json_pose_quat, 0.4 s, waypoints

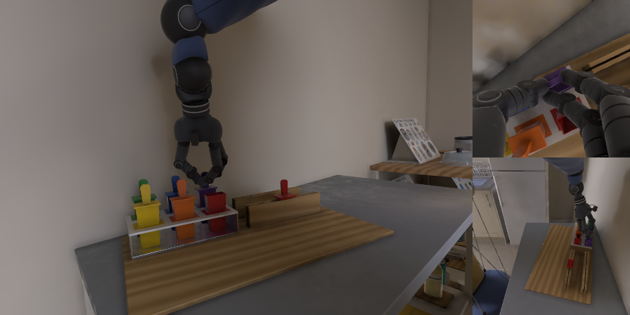R 871 137 137, 41 -16 -90, -48 -87 -7, 1, tips 0 -14 175, 15 20 179, -15 -1 174. Camera 246 342 256, 89 -44 -11, -44 -90 -5
{"arm": {"position": [0.871, 0.137, 0.137], "rotation": [0.025, 0.941, -0.250, 0.226], "gripper": 0.001, "thumb": [0.000, -0.014, 0.175], "index": [0.015, 0.020, 0.179], "middle": [-0.015, -0.001, 0.174]}}

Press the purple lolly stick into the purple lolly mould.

{"arm": {"position": [0.866, 0.133, 0.151], "rotation": [0.024, 0.943, -0.247, 0.221], "gripper": 0.014, "thumb": [0.000, -0.022, 0.176], "index": [0.015, 0.027, 0.179], "middle": [-0.015, 0.012, 0.175]}}
